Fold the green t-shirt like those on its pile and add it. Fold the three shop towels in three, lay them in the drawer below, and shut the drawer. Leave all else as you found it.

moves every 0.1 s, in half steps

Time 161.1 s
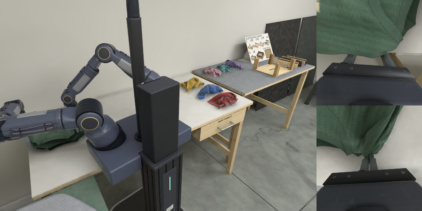C530 R378680486500600500565500576005e435569499 L311687472500600500547500412070e345613402

L516498502500496500500
R505498504 L516498502500496500500
R505498504 L516498502500496500500
L516498502500494500500
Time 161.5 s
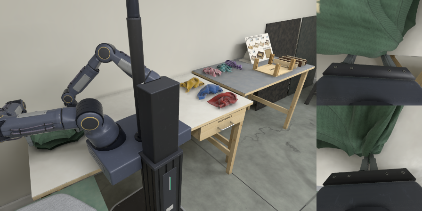C530 R378681486500600500565500576005e435569499 L313687472500600500550500413070e345612402

R503500502 L513498503
L510498503500496500500
R503500502 L509498502500496500500
R503502500 L506494502
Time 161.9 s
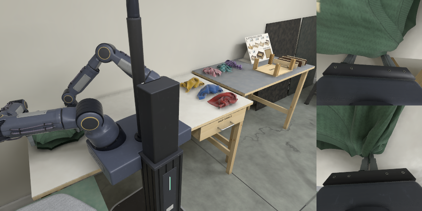C530 R378681487500600500565500576005e435569500 L315687472500600499553500415070e345612402

R503504500 L504490501501498498500
R503506500 L503482500
R503508500502500501508 L503476500
L504480501
